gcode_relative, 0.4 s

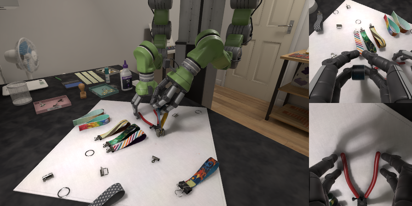R 451 -158 19, 3 2 -100, -56 83 0, 87, tips 18 -53 147, 18 50 147, -18 51 147, -18 -51 147. L 585 -77 131, 38 -55 -74, -82 -57 1, 3, tips 18 10 147, 18 -9 146, -18 -9 147, -18 10 147. Base. Camera 1100 56 414, -86 -24 -46, -27 96 0

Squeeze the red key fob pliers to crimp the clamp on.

T1 G91 G1 X-0.3 Y-0.4 Z-1.3 A0.0 B0.0 C0.0 S69.3
T1 M100 (thumb) 0.0 16.7 -0.8
T1 M100 (index) 0.0 -15.1 -0.4
T1 M100 (middle) 0.0 -11.7 -0.7
T1 M100 (ring) 0.0 12.7 -0.5
T2 G91 G1 X0.0 Y0.0 Z0.0 A0.0 B0.0 C0.0 S3.4
